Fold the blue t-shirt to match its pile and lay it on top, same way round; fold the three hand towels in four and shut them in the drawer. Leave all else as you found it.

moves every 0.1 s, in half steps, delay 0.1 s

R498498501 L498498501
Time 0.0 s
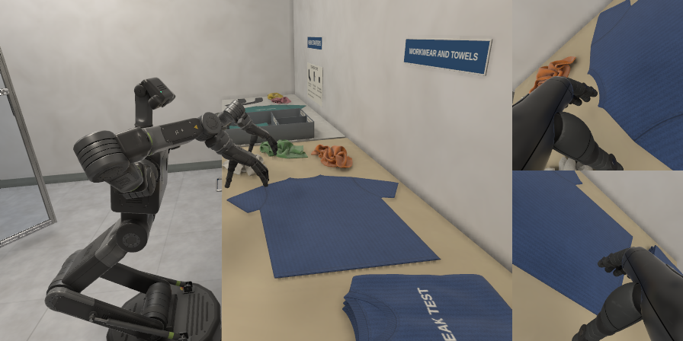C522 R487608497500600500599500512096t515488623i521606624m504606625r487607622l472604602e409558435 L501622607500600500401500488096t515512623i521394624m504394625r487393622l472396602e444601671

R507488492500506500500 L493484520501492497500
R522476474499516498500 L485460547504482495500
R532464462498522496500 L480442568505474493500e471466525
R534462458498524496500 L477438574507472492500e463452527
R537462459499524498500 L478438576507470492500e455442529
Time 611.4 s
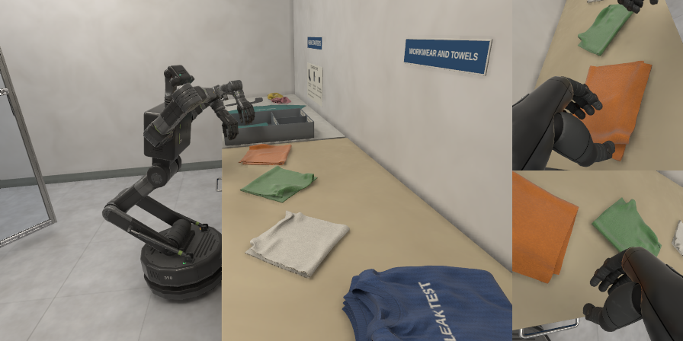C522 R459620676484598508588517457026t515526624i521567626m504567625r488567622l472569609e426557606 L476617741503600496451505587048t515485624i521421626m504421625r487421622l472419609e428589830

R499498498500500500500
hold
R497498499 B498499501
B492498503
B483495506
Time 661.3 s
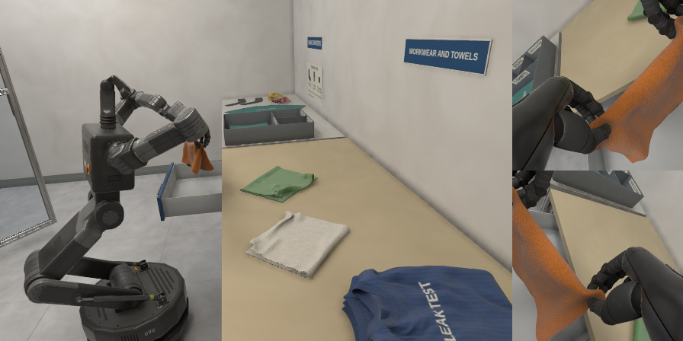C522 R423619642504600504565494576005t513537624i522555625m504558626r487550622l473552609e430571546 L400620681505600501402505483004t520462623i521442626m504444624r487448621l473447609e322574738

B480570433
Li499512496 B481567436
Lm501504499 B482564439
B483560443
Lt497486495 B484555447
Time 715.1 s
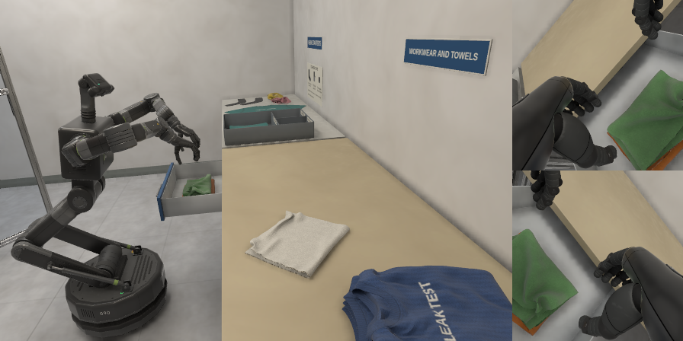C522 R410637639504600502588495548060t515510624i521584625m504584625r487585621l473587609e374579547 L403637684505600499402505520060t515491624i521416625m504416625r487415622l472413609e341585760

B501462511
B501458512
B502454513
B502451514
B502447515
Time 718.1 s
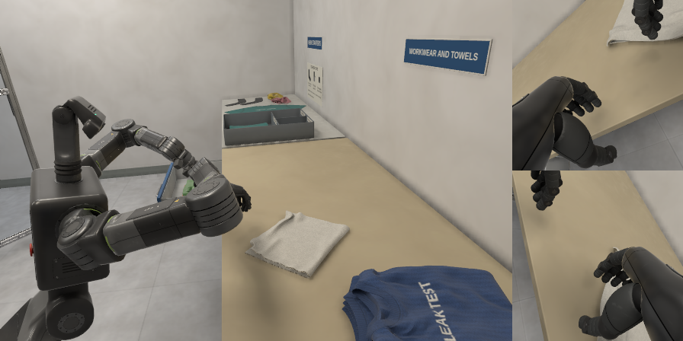C522 R477637499503600504561495579060t515510624i521584625m504584625r487585621l473587609e480579401 L452637537505600501402505479060t515491624i521416625m504416625r487415622l472413609e365585583

B503437518
B503439518
B502441517
B502444516
B502448514
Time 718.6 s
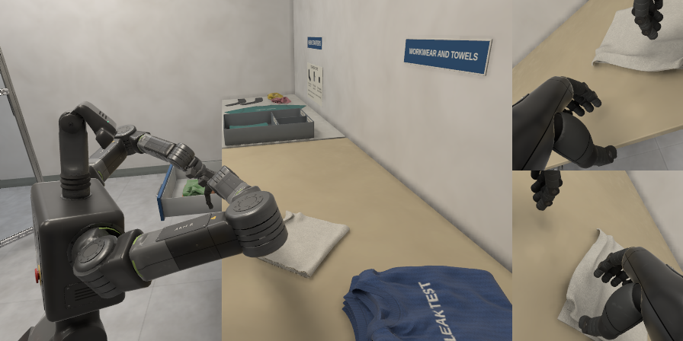C522 R491637481503600504556495583060t515510624i521584625m504584625r487585621l473587609e501579383 L465637517505600501404505473060t515491624i521416625m504416625r487415622l472413609e374585558

B502453513
B502457512
B502460512
B501463511
B501467510
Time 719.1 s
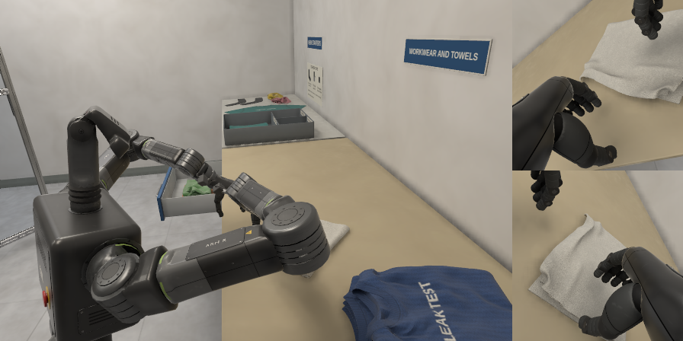C522 R503637469502600504553495585060t515510624i521584625m504584625r487585621l473587609e516579372 L475637504505600502405505469060t515491624i521416625m504416625r487415622l472413609e382585540

B501472508
B501477507
B500481505
B500485504
B500489503
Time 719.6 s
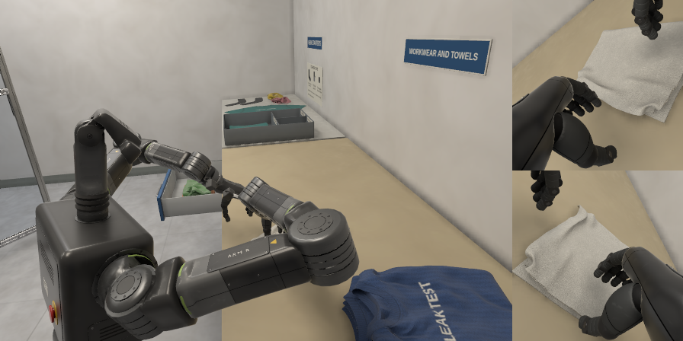C522 R509637462502600504551495586060t515510624i521584625m504584625r487585621l473587609e525579365 L480637497505600502406505467060t515491624i521416625m504416625r487415622l472413609e387585531

B500493502
hold
hold
hold
R526498513500496500500 L520498507500496500500
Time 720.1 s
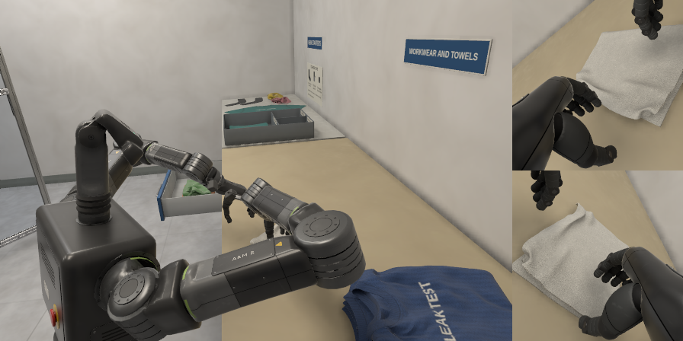C522 R509637461502600504550495586060t515510624i521584625m504584625r487585621l473587609e526579365 L480637496505600502406505467060t515491624i521416625m504416625r487415622l472413609e388585530

R553498526500490500500 L544498514500490500500
R572498531500488500500 L560498517500488500500
R570498532502488499500 L558498518500488500500
R568496533502488499500e502510517 L555496518502488499500
R567496534502488499500e502508520 L554498519502488499500
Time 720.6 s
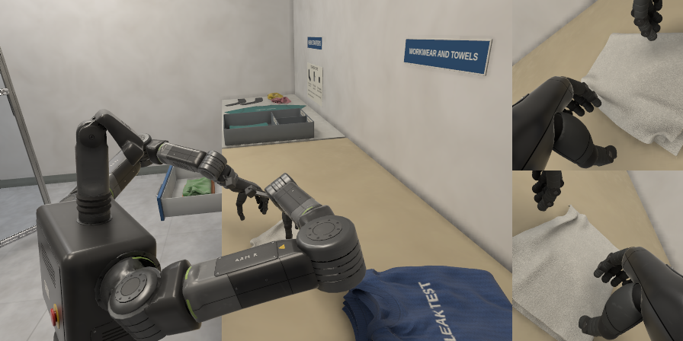C522 R525637469502600504542495591060t515510624i521584625m504584625r487585621l473587609e527583367 L494637501504600502409505458060t515491624i521416625m504416625r487415622l472413609e399585527

R566496532502488499500 L554498519502488499500
R567498531502488499500 L556498519499486498500
R568498533500488500500 L556498519499486498500e552500478
R565498531499490498500 L553498517502488499500e548500479
R538496520501494497500 L531496510502494499500e531500485
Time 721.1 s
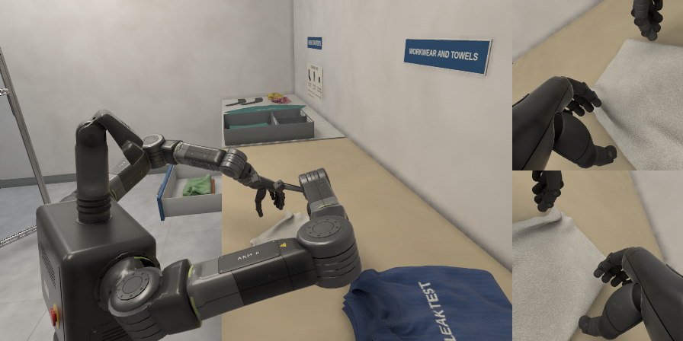C522 R543637478501600504532496595060t515510624i521584625m504584625r487585621l473587609e527587374 L508637506504600502415505448060t515491624i521416625m504416625r487415622l472413609e411585522

L511494503e511500494
R497494499502500499500
R496496497
R499500498
hold
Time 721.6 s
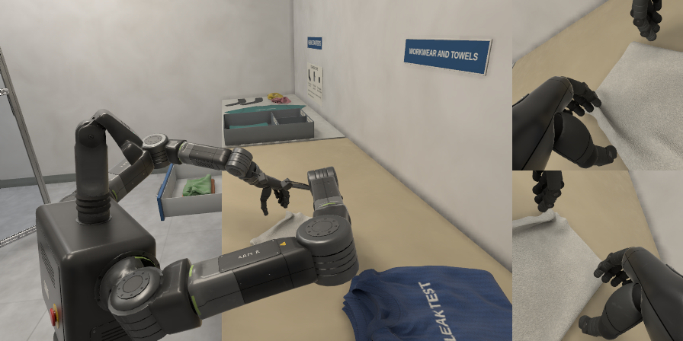C522 R545637479502600505531495595060t515510624i521584625m504584625r487585621l473587609e527587375 L510637506504600503415505447060t515491624i521416625m504416625r487415622l472413609e413585522

hold
L498498501
R499496498
hold
hold
hold
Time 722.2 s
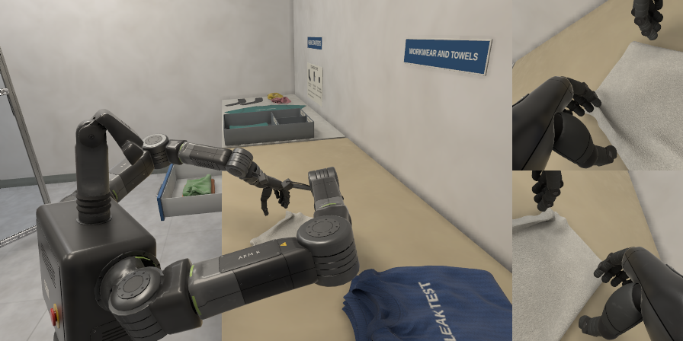C522 R545637479502600505531495595060t515510624i521584625m504584625r487585621l473587609e527587375 L510637506504600503415505447060t515491624i521416625m504416625r487415622l472413609e413585522

R496518502 L496518497
R496536502 L496538493
R497548504 L496550493
R499546503 L497546495
R498546501e502518508 L494546494
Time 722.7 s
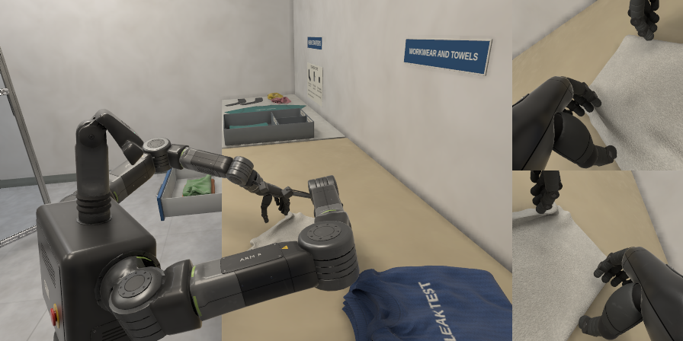C522 R545645480502600505531495595060t515510624i521584625m504584625r487585621l473587609e528592376 L510646506504600503415505447060t515491624i521416625m504416625r487415622l472413609e413590522

R498546501e500516509 L494544494e507518501
R498532501 L495534496
R497522499 L499520498
R497514499 L499514498
R497514499 L497514499
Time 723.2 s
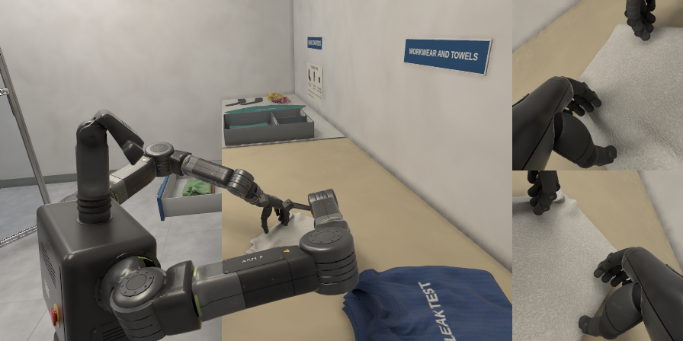C522 R545654480502600505531495595060t515510624i521584625m504584625r487585621l473587609e528594377 L509654505504600503415505447060t515491624i521416625m504416625r487415622l472413609e414593523

R500514500 L497514499
R499514498 L497514499
R497514499 L498514501
R497512499 L498514501
R497508499t500499500 L497510499
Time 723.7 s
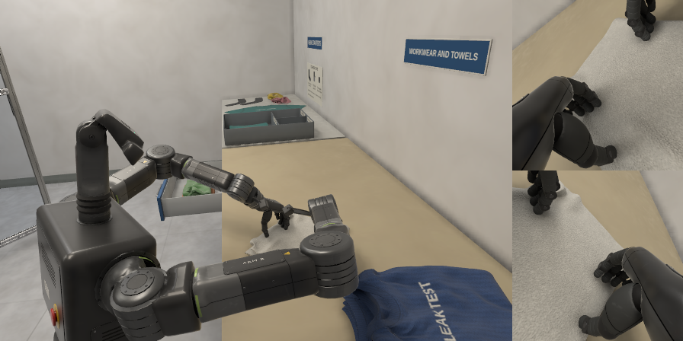C522 R545657480502600505531494595060t515510624i521584625m504584625r487585621l473587609e528596377 L509657505505600503415505447060t515491624i521416625m504416625r487415621l472413609e414595523

R499506498
Rt500498501
hold
hold
Rt500504500i500495500m500495500r500495500l500495500 Lt500495500i500505500m500505500r500505500l500505500
Rt500506500i500497500m500498500r500494500l500494500
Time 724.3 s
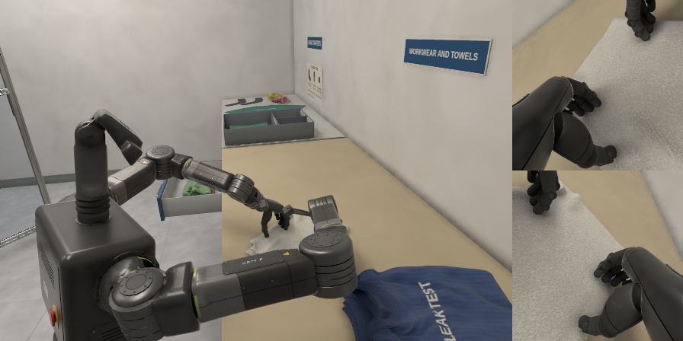C522 R545657480502600505531495595059t515510625i521584625m504584625r487585621l473587609e528597377 L509658505504600503415505447060t515491624i521416625m504416625r487416621l472413609e415595523

Rt501513499i500494500m500497500 Lt500499500i500501500m499500500r500505500l500505500
Rt501519497i500491499m500496499r500496500l500497500 Lt501491500i500503500m500501500r500504500l500504500
Rt501518497i500491499m500495499r500496500l500496500 Lt501484499i500507500m500503500
Rt501511498i500492499m500494499r500494500l500494500 Lt502480498i500509499m500505499
Rt500502500m500495500r500493500l500493500 Lt502483497i500509499m500506499r500503500l500503500
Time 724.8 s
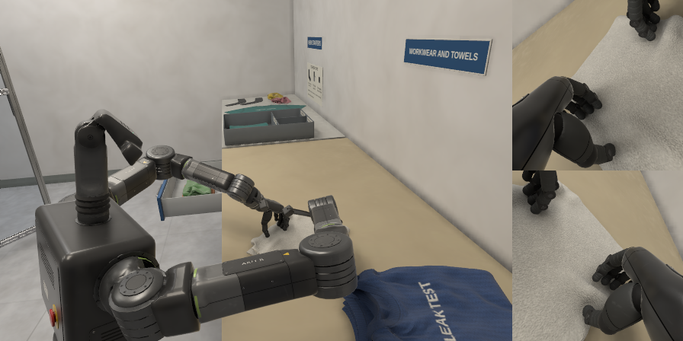C522 R545658480502600505531495595033t516528622i521574625m504578624r487577621l473578609e528597377 L509658505504600503415505447045t515481624i521422625m504420625r487423621l472421609e415596523

Rt500498501i500497500r500494500l500494500 Lt501492499m500506500r500506500l500506500
Rt500496502m500497501r500495500l500496500 L497504499t500500501r500507500l500506500
Ri500500501l500497500 Lt499503501m500504500r500506500l500505500
Rt499496501r500497500 Lt499504501m500503500r500504500l500504500
Ri500499500m500498500r500497500l500497500 Lr500503500
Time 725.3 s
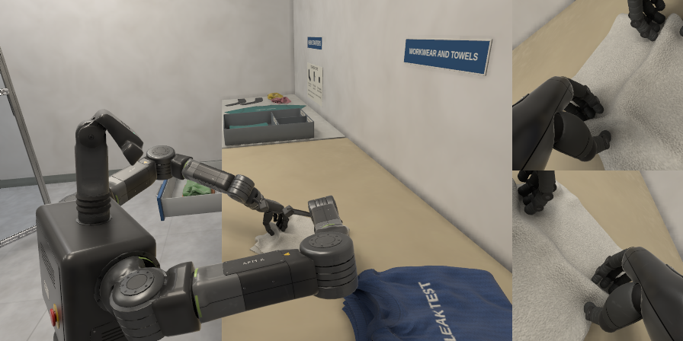C522 R545658480502600506531494595030t516528623i521571625m504573625r487569621l473570609e528597377 L509658505505600503415506447028t516471623i521429625m504427625r487431621l472429609e415596523

Rm500498500 Lt499505501
Ll500501500
Rt500497501 Li500500501
Rt500496501i500501500r500501500l500502500 Lt500505501i500499500m500500501r500499500l500499500
Rt500494501i500502500m500501500r500505500l500505500 Lt500506501i500498500m500499500r500495500l500495500
Rt500493501i500503500m500502500r500508500l500508500 Lt500507501i500497500m500498500r500493500l500493500
Rt500493501m500502500 Lt500507501
Rt500493501i500503501m500502500r500504500 Lt500508502i500497501
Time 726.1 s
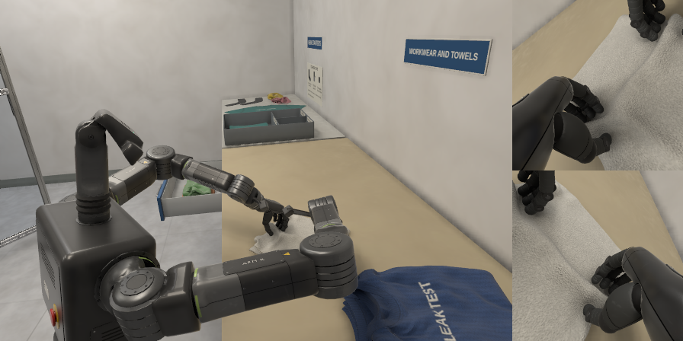C522 R545658480502600505531494595034t515524624i521573625m504573625r487572621l473575609e528597377 L509658505505600503415506447033t515475623i521427625m504426625r487427621l472425609e415596523

Rt500493501 Lt500508502
Rt500493501 Lt500508501
Lt500507501
Rt500494501 Lt500507501
Lm500500501
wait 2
Rt500504500i500495500m500495501r500495500l500496500 Lt501497500i500505500m500505500r500504500l501504500
Rt500505500 Lt501493499i500504499m500503499r500506500l501506500
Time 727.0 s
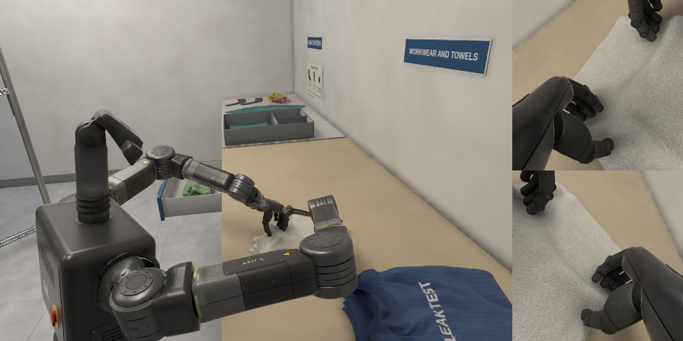C522 R545658480502600505531494595041t515519625i521575626m504575625r487575621l473576609e528597377 L509657505505600503415505447040t515481625i521426626m504426626r487426621l472424609e415595523

Rt500502500i500498500m500499500r500495500l500495500 Lt501486497i500507498m500504498r500506500l500506500
Rt501509499i500495499m500498499r500494500l500494500 Lt502481495i500509498m500505498r500505500l500504500
Rt501516497i500492498m500496498l500494500
Rt501517496i500491498r500496500 Lt501491498m500504500r500502500l500502500
Rt501511497m500496499r500497500l500497500 Lt500497500i500504500m500503500r500503500l500503500
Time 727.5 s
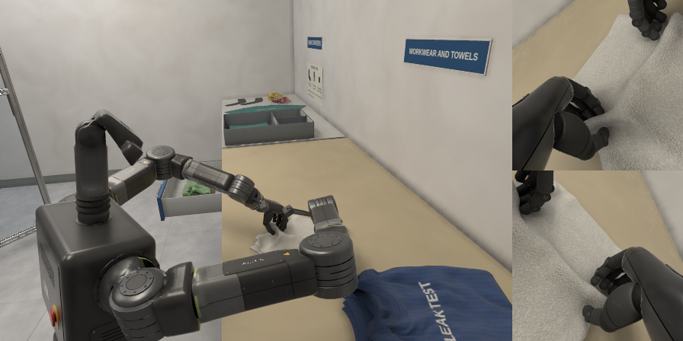C522 R545658480502600505531495595023t516530623i521567625m504569625r487566621l473567609e528597377 L509658505505600503415505447014t516463621i521435624m504432624r487433622l473431609e415596523

Rt500502499m500498500 Lt499501501i500502500l500503500
Rt500497501i500498500r500498500l500498500 Lt499503501i500501500m500502500r500503500l500503500
Rt500496501i500499500r500498500 Lt499504502m500501501r500503500l500503500
Rt500496502m500500501 Lt499505502i500500501
Rt499496501i499500500l500499500 Lt499505502i500499501
Rr500499500 Lr500502500l500501500
Lm500501500l500502500
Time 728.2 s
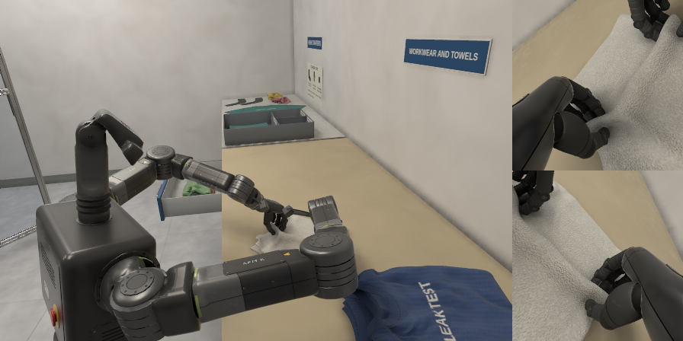C522 R545658480502600506531494595020t515531623i521565625m504567625r488562622l473564609e528597377 L509658505505600503415506447017t515467623i521436625m504434625r487439622l472437609e415596523

Rt500499501i500499500m500499500r500499500 Li499500500
Rt500504500i500496500m500498500 Lt500504501i500499500r500499500l500499500
Rt501510498i500493499m500496499 Lr500497500l500496500
Rt501512497i500492498m500496499r500498500l500498500 Lt500505501r500496500l500495500
Rt500507498i500495499 Ll500496500
Rt500502500r500497500l500497500 Lt499505501r500498500
Rt499499500i500498500m500499500 Lt499505501m500502500
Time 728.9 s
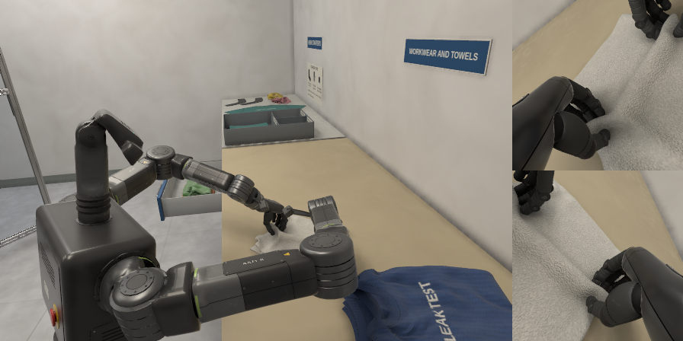C522 R545658480502600506531494595012t516536623i521562625m504564625r488560622l473561609e528597377 L509658505505600503415506447019t515469623i521435625m504434625r487435622l472432609e415596523

Rt499498501 Lt499505502
Rt499498501 Lt500506502i500499501
Rt499498501i500499500r500499500
Rl500499500
Rt499498500r500499500 Lt500505501
Rt500502499i500497499m500498500 Lt500496500i500506500m500505500r500505500l500505500
Rt500508497i500494498m500496499
Rt501514496i500491498m500495499 Lt500495500i500507500m500505500r500505500l500505500
Rt501513496 Lt500495500i500508499m500506500r500506500l500505500
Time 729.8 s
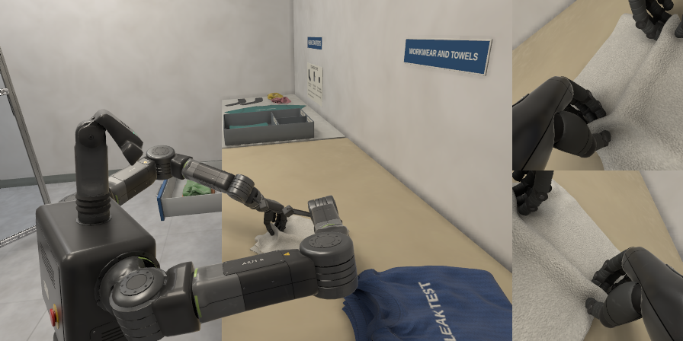C522 R545658480502600506531494595011t516536623i521561625m504562625r488558622l473559609e528597377 L509658505505600503415506447015t515469625i521438626m504438626r487439622l472437609e415596523

Ri499492498r500499500 Lt500494500i500508499m500506500l500505500
Rt500512496i499491497m500496499r500498500l499498500 Lt500493499i500509499m500506499r500506500l500505500
R499504498 Lt500498499i500508499m500507499r500506500l501505500
Rm501496499 Li499504499m500507499r500506500l501505500
Rm501495499r500498500 Lm500507499r500506499l500505500
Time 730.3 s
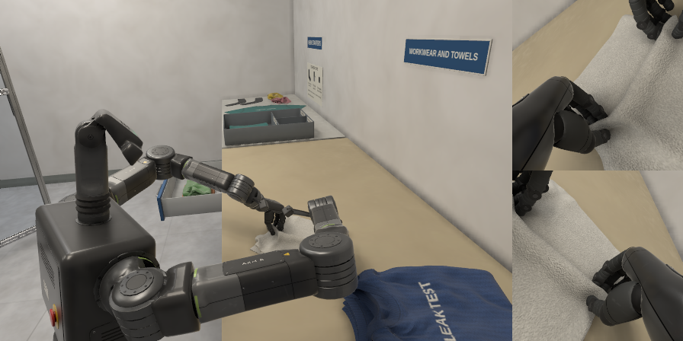C522 R545658480502600506531494595008t516538623i521560625m504561625r487557622l472558609e528597377 L510657505505600503415506447008t515468625i522445627m504444626r487447622l472444609e415595523

Lt500495499i499505499m500502499r500505499l500506500
Rm500496498 Lt501488497i499509497m500503498
Ri499491497m500496498 Lt502482495i499512496m500505497
Lt502478493i499514495m500507497
hold
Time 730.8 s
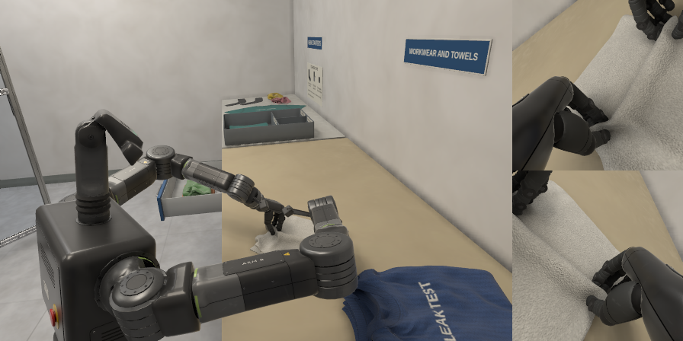C522 R545658480502600506531494595007t516538623i521560625m504560625r487556622l472558609e528597377 L510657505505600503415506447005t515468625i521449626m504446625r487452622l472451609e415596523

Lt502478493
hold
Rt501513496
hold
hold
Ri500490497l500499500
hold
Rm500495498r500499499
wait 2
R499498498r500499500 L496502500
R499494498 L496498500
R501488497l500499500 L496492500i498513495m501506497
R500484496t501513495r500499500 L496488500t502478492
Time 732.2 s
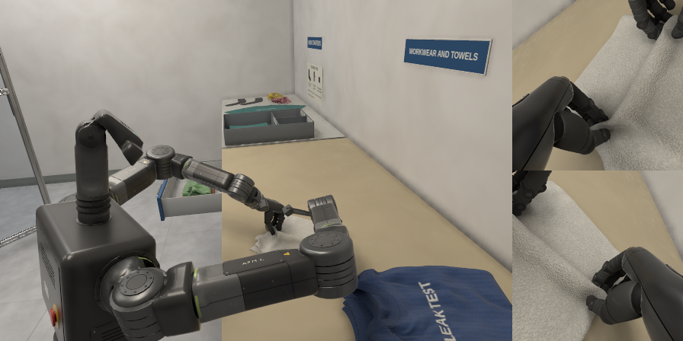C522 R545657480502600505531495595006t516538623i521559625m504560625r487555622l472557609e528596377 L509657505505600503415505447004t515467625i522448626m503447626r487452622l472451609e414595523

R498482496 L497484499
R499482498 L497482499
R499476498 L497476499
R499470498 L498472501
R499466498 L498468501e501482497
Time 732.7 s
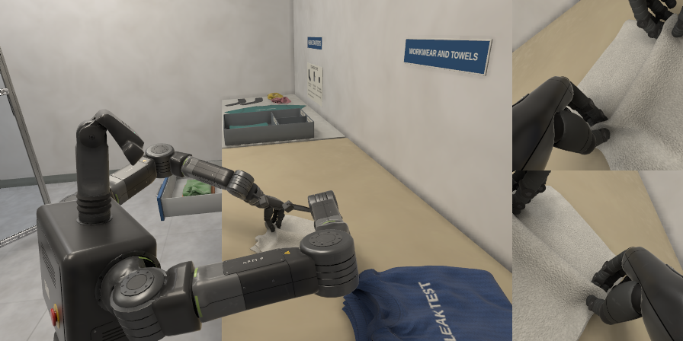C522 R545653480502600505531494595006t516538623i521559625m504560625r487554622l472556609e528594376 L509653504505600503415505447004t515466625i520448626m504447625r487452622l472451609e414593523

R499468498e497482504 L496468502e498478496
R497468499 L497468499
R498466501 L497468499
R497470499 L497470499
R500470500 L498470501
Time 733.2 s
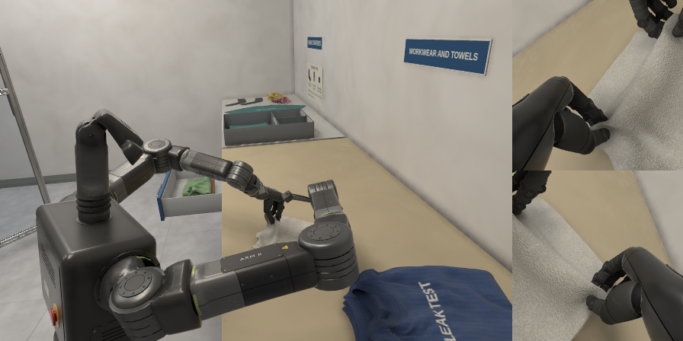C522 R545645480502600505531495595006t516538623i521559625m504560625r487555622l472556609e528590376 L509645505504600503415505447004t515466625i520448626m504447625r487452622l472451609e413588522

R499478498 L498478501
L497490499
hold
hold
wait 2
R497484499 L497484499
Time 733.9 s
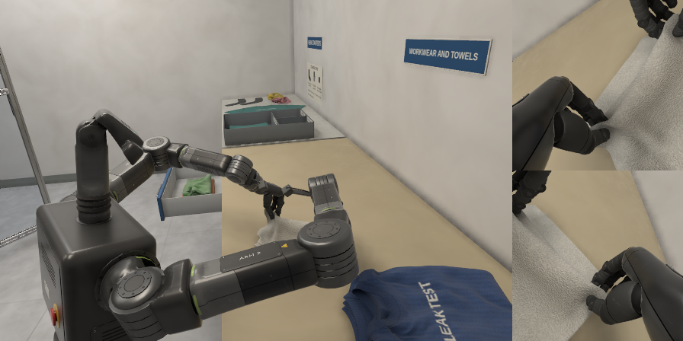C522 R545642480502600505531495595006t516538623i521559625m504560625r487555622l472556609e528589376 L509642505505600503415505447004t515466625i520448626m504447625r487452622l472451609e413587522

R497470499 L497470499
R497460499 L497462499
R497462499 L496462500
R500460500 L497462499
R499462498 L497462499
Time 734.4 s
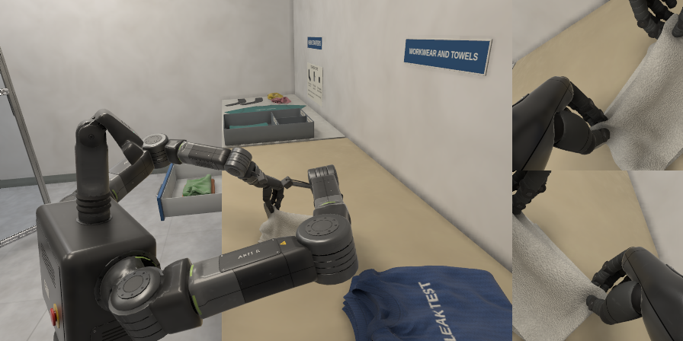C522 R545634480502600505531494595006t516538623i521559625m504560625r487555622l472556609e527586376 L509634505505600503415505447004t515466625i520448626m504447625r487452622l472451609e412584522

R499464498 L497464499e497478495
R497462499e494480506 L498462501e500482496
R497460499 L497462499e500486496
R497462499 L497464499e502486495
R499464498 L497464499
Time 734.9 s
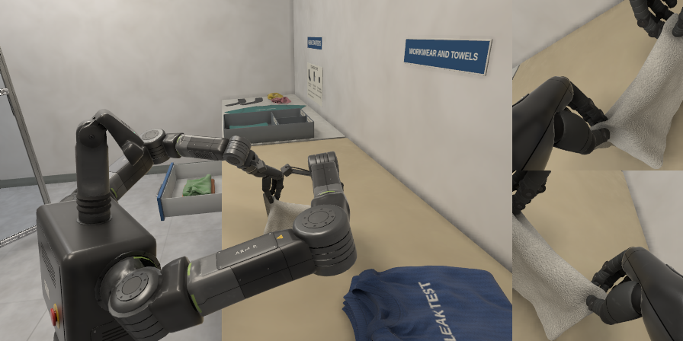C522 R545625480502600505531494595006t516538623i521559625m504560625r487555622l472556609e526582376 L509625505505600503415505447004t515466625i520448626m504447625r487452622l472451609e412579520

R499464498 L497464499
R499462498 L497462499
R497464499 L497464499
R497476499 L497476499
hold
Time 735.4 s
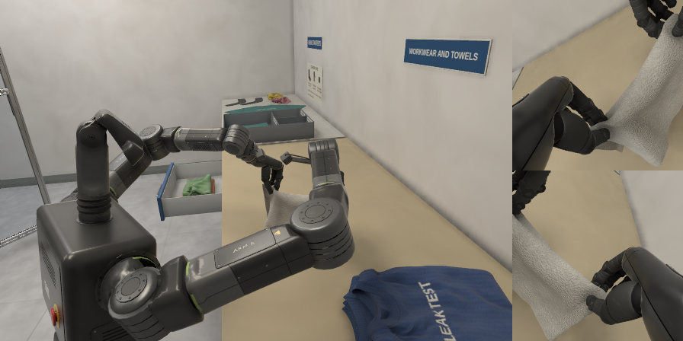C522 R545617480502600505531495595006t516538623i521559625m504560625r487555622l472556609e525579377 L509617504505600503415505447004t515466625i520448626m504447625r487452622l472451609e412576519

hold
hold
hold
hold
hold
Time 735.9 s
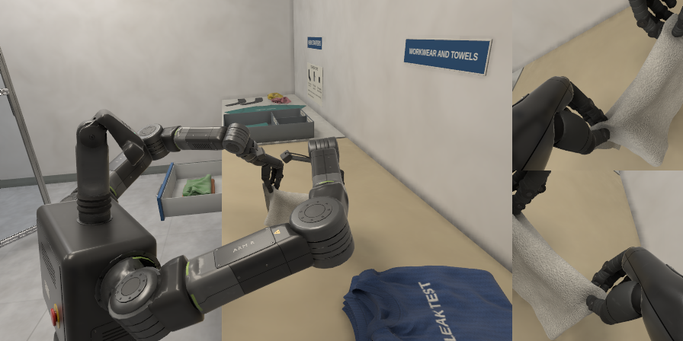C522 R545617480502600505531495595006t516538623i521559625m504560625r487555622l472556609e525579377 L509617505504600503415505447004t515466625i520448626m504447625r487452622l472451609e412576519

hold
hold
hold
hold
hold
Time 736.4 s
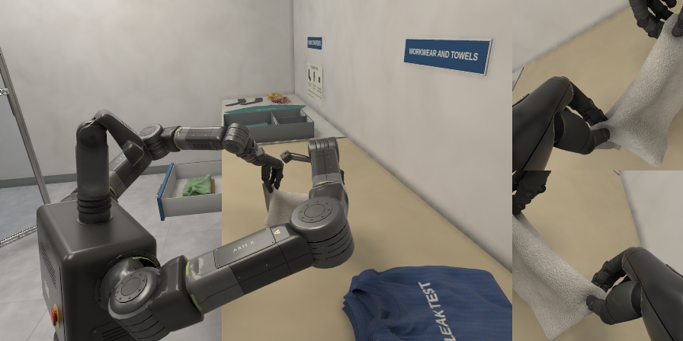C522 R545617480502600505531495595006t516538623i521559625m504560625r487555622l472556609e525579377 L509617505505600503415505447004t515466625i520448626m504447625r487452622l472451609e412576519

hold
hold
hold
hold
hold
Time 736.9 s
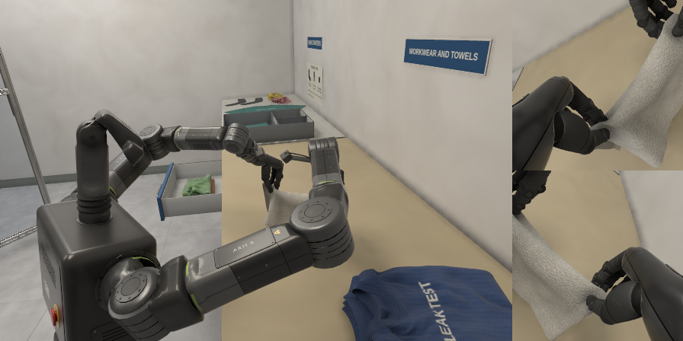C522 R545617480502600505531495595006t516538623i521559625m504560625r487555622l472556609e525579377 L509617505505600503415505447004t515466625i520448626m504447625r487452622l472451609e412576519

hold
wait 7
R496488497 L495488498
R495478496 L494478497
R496470493 L492470498
R493472492 L491474496
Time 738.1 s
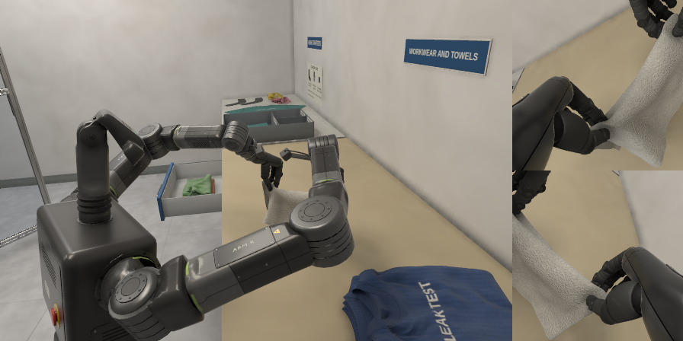C522 R545614479502600505531494595006t516538623i521559625m504560625r487555622l472556609e525578377 L509614504505600503415505447004t515466625i520448626m504447625r487452622l472451609e411575519

R482484487500502500500 L480482493500502500500
R466494480500504500500e498486480 L468492488500504500500
R457498476500506500500e498486476 L463496486500504500500
R454494475499506498500e495484475 L460496485500504500500e474498512
R457500476e497490479 L462500484500506500500e474496510
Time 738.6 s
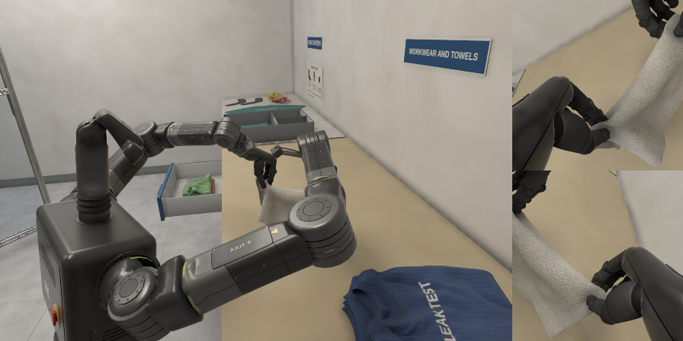C522 R537612475502600505534494594006t516539623i521559625m504560625r487555622l472556609e524575371 L502612501505600502414505450004t515466625i520448626m504447625r487452622l472451609e406574521

R455496477500504500500 L463496486500506500500
R455500477500506500500 L462500484501506502500t502479493
R455498477500506500500t501513495 L462498484500506500500
R457498476498506501500 L462498484500506500500
R454498475498506501500 L462498484
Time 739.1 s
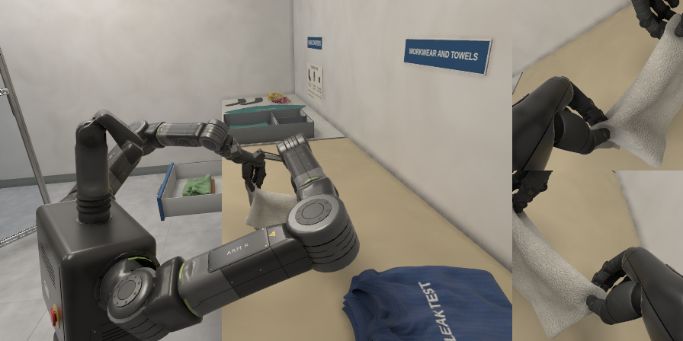C522 R526612469502600505539494592006t516539623i521559625m504560625r487555622l472556609e523572365 L493612498505600503411506454004t515466625i520448626m504447625r487452622l472451609e399573523

R455498477500506500500 L462498484500504500500
R457496476500504500500e494486481 L462498484500506500500
R457496476500504500500 L463498486500506500500
R457498476498506501500 L465496485501506502500
R455500477498506501500 L462498484499506503500
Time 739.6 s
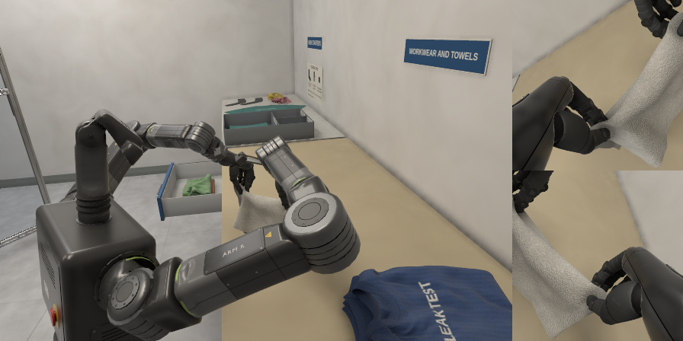C522 R515612463503600505543494590006t516539623i521559625m504560625r487555622l472556609e522569361 L484612494505600503409506458004t515466625i520448626m504447625r487452622l472451609e392574525

R457498476500506500500 L464498483498506501500
R457498476 L462498484500506500500e472498504
R457498476500506500500 L462496484500506500500e473494501
R457498476 L462498484500506500500
R457496476498506501500 L465498485500506500500
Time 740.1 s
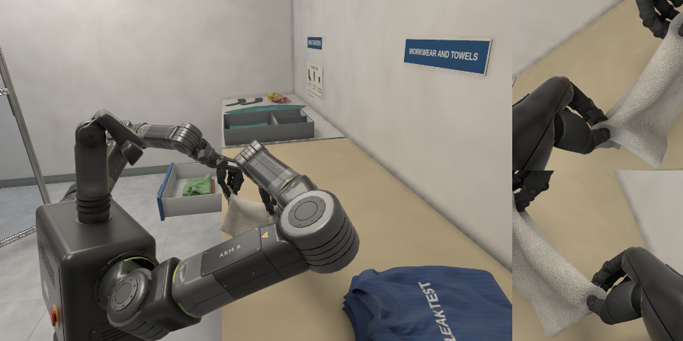C522 R505612457503600505547494588006t515539623i521559625m504560625r487555622l472556609e521567359 L475612490505600502407506463004t515466625i520448626m504447625r487452622l472451609e385574526

R457498476498506501500e491484496 L465498485
R458498477500506500500e489482497 L465498487501504502500
R473498485e494488497 L476498490
R489498492
hold
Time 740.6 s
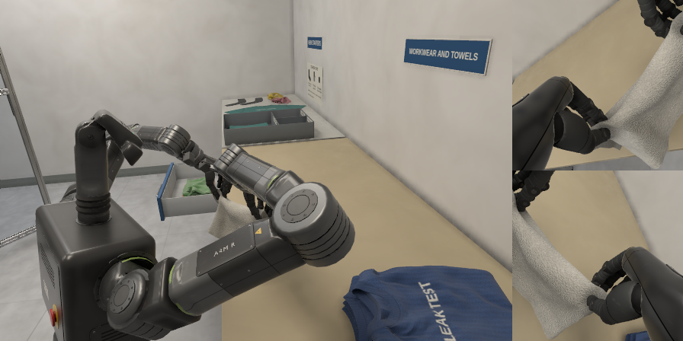C522 R497612453503600505550494586006t515539623i521559625m504560625r487555622l472556609e519564358 L468612487505600502406506466003t515466625i520448626m504447625r487452622l472451609e381574527

hold
hold
hold
L497498499
hold
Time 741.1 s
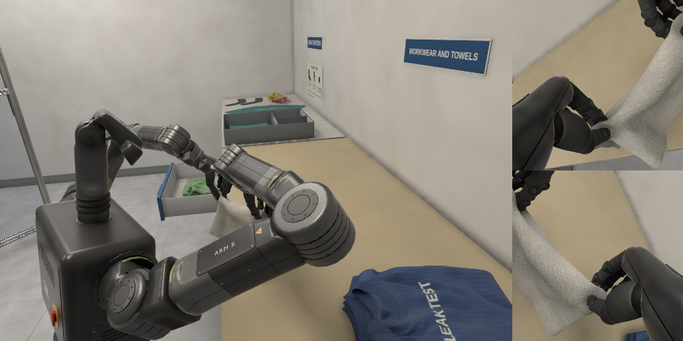C522 R497612453503600505550494586006t515539623i521559625m504560625r487555622l472556609e519564358 L469612487505600502406505466003t515466625i520448626m504447625r487452622l472451609e381574527

hold
hold
hold
hold
hold
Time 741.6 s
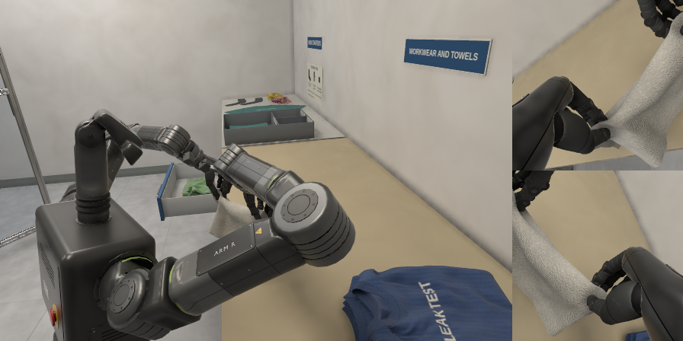C522 R497612453503600505550494586006t515539623i521559625m504560625r487555622l472556609e519564358 L469612487505600502406505466003t515466625i520448626m504447625r487452622l472451609e381574527

hold
hold
hold
hold
hold
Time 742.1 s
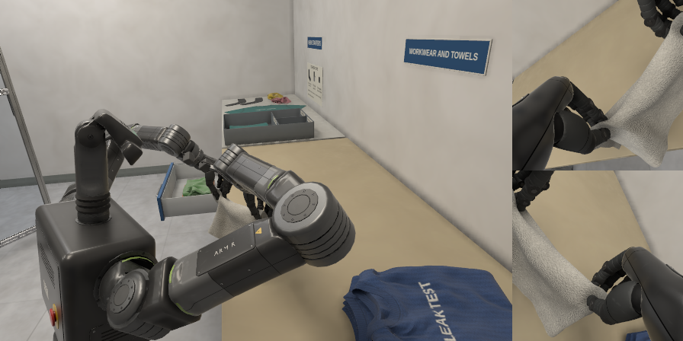C522 R497612453503600505550494586006t515539623i521559625m504560625r487555622l472556609e519564358 L469612487505600502406505466003t515466625i520448626m504447625r487452622l472451609e381574527

hold
hold
hold
hold
hold
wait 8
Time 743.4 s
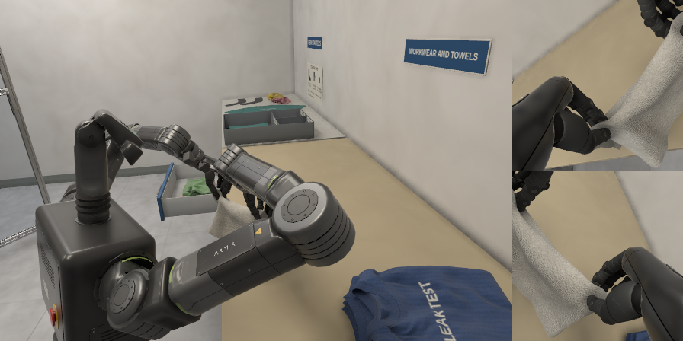C522 R497612453503600505550494586006t515539623i521559625m504560625r487555622l472556609e519564358 L469612487505600502406505466003t515466625i520448626m504447625r487452622l472451609e381574527

hold
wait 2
B500502499
B500506498
B500510497
B500515496
